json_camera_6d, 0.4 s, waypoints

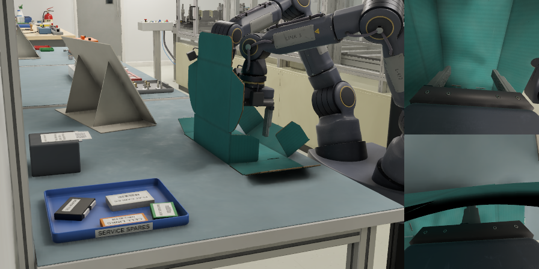R 21 -68 1522, -21 96 16, -34 -23 91, 0. L 119 -7 1400, -8 97 22, 94 0 35, 98. Base. Camera 397, 0 -97 -25
{"right": {"position": [0.021, -0.068, 1.522], "rotation": [-0.915, -0.142, -0.377, -0.340, -0.228, 0.912], "gripper": 0.000}, "left": {"position": [0.119, -0.007, 1.400], "rotation": [-0.338, -0.237, 0.911, 0.938, -0.002, 0.347], "gripper": 0.098}, "base": [0.000, 0.000, 0.000]}

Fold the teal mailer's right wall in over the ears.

{"right": {"position": [0.021, -0.060, 1.524], "rotation": [-0.917, -0.136, -0.376, -0.339, -0.231, 0.912], "gripper": 0.000}, "left": {"position": [0.167, -0.063, 1.354], "rotation": [-0.341, -0.234, 0.911, 0.924, 0.096, 0.370], "gripper": 0.098}, "base": [0.000, 0.000, 0.000]}
